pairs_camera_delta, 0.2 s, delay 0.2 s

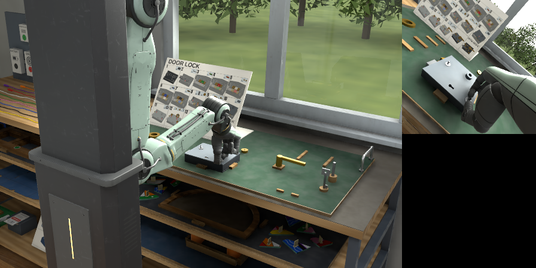R 73 96 1638, -3 93 37, 44 -33 84, 3, tips 22 40 129, 24 70 130, 8 53 77, -13 51 67. Base. Camera 735, 1 -93 -37

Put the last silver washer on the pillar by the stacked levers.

position x=+0 y=+0 z=+0 grip=+1 thumb thumb_x=+0 thumb_y=-1 thumb_z=+0 index index_x=+0 index_y=+1 index_z=+0 middle middle_x=+0 middle_y=-1 middle_z=+0 ring ring_x=+0 ring_y=-1 ring_z=+0 | base forward=+0 left=+0 turn_left=+0.0
